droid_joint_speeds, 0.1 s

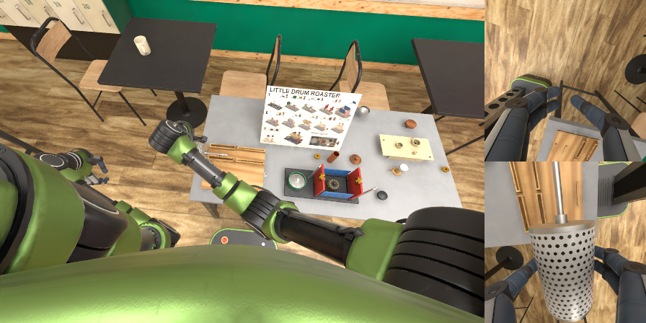R joints -59 27 81 -34 -86 -124, 432 244 244, 0 0 -100, -100 2 0, 73, tips 0 -45 145, 12 45 146, -12 45 147. L joints 64 -1 117 31 -89 134, 306 558 231, 0 0 -100, 98 19 0, 15, tips 0 17 145, 12 -16 147, -12 -16 147. Torso joints 782. Base. Camera 92 10 957, 40 4 -91, 10 -100 0

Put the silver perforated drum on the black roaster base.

[0.02, -0.05, 0.09, 0.02, -0.01, -0.03, 0.54, 0.000, 0.000, 0.000, 0.000, 0.000, 0.000, 0.000, 0.000, 0.000, -0.03, -0.04, 0.07, -0.02, 0.00, 0.03, 0.88, 0.000, 0.000, 0.000, 0.000, 0.000, 0.000, 0.000, 0.000, 0.000, 0.000, 0.000, -0.054, 0.00]
